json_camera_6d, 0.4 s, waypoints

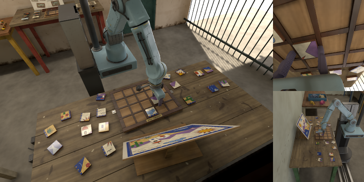R 105 28 807, 5 66 75, -38 -68 63, 62. Base. Camera 656, -4 -66 -75
{"arm": {"position": [0.105, 0.028, 0.807], "rotation": [-0.925, 0.312, -0.217, -0.377, -0.680, 0.629], "gripper": 0.062}, "base": [0.000, 0.000, 0.000]}

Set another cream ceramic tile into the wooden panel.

{"arm": {"position": [0.108, 0.009, 0.793], "rotation": [-0.924, 0.315, -0.216, -0.378, -0.682, 0.626], "gripper": 0.062}, "base": [0.000, 0.000, 0.000]}
